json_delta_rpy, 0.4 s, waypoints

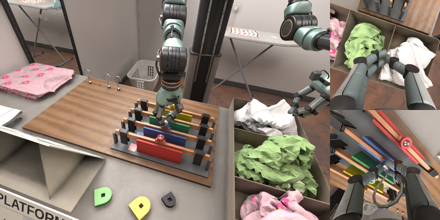R 588 -245 962, 0 0 -100, 46 -89 0, 4, tips 0 -12 145, 12 9 146, -12 10 146. L 588 181 1046, 1 -42 -91, -100 0 -1, 0, tips 0 6 144, 12 -3 146, -12 -3 146. Base. Camera 1045 -266 1397, -76 2 -64, -3 100 6

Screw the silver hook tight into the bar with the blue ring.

{"right": {"position": {"x": 2.7, "y": 0.0, "z": 0.1}, "rotation": {"roll": -0.1, "pitch": 0.1, "yaw": -52.1}, "grip": 0.00, "thumb": {"thumb_x": 0.0, "thumb_y": 15.8, "thumb_z": -7.3}, "index": {"index_x": 0.0, "index_y": -12.3, "index_z": -5.9}, "middle": {"middle_x": 0.0, "middle_y": -11.4, "middle_z": -5.3}}, "left": {"position": {"x": 0.0, "y": -0.1, "z": 0.0}, "rotation": {"roll": -0.1, "pitch": 0.0, "yaw": 0.0}, "thumb": {"thumb_x": 0.0, "thumb_y": -0.3, "thumb_z": -0.5}, "index": {"index_x": 0.0, "index_y": 1.0, "index_z": -0.4}, "middle": {"middle_x": 0.0, "middle_y": 1.2, "middle_z": -0.4}}, "base": {"forward": 0.0, "left": 0.1, "turn_left": 0.0}}
